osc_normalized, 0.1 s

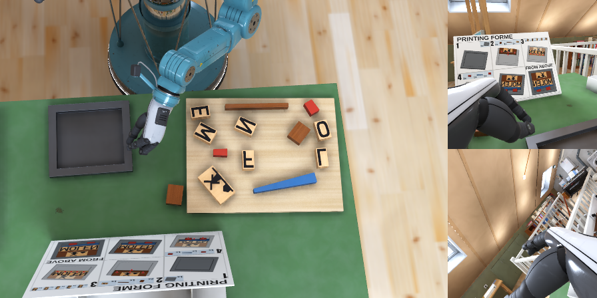R 550 -9 529, 64 77 1, 77 -64 1, 96, tips 15 -12 123, 21 106 124, 4 106 125. L 578 212 107, 47 -45 -76, -80 -57 -16, 0, tips 15 -38 125, 17 -53 126, 6 -44 74. Base. Camera 906 518 1492, -29 -7 -96, -42 91 6

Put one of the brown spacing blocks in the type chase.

[0.000, 0.000, 0.000, 0.000, 0.000, 0.000, -1.00, 0.000, 0.000, 0.000, 0.000, 0.000, 0.000, 0.000, 0.000, 0.000, 0.026, 0.073, 0.025, -0.012, 0.025, -0.042, 0.74, 0.000, 0.030, 0.000, -0.005, -0.041, 0.005, 0.000, 0.000, 0.000, 0.000, 0.000, 0.000]
